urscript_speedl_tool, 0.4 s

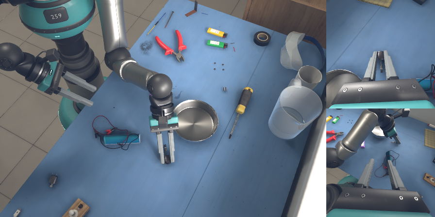R -215 724 473, 73 68 -5, -7 0 -100, 40. L 6 866 336, 9 76 -64, -99 -1 -14, 19. Camera 885, -1 86 51, 100 1 0

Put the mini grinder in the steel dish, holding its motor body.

speedl(in_tool([0.000, 0.000, 0.000, 0.00, 0.00, 0.00]), a=5) # right
rq_move(129) # right
speedl(in_tool([0.070, -0.019, -0.114, -0.03, 0.00, 0.04]), a=5) # left
rq_move(255) # left
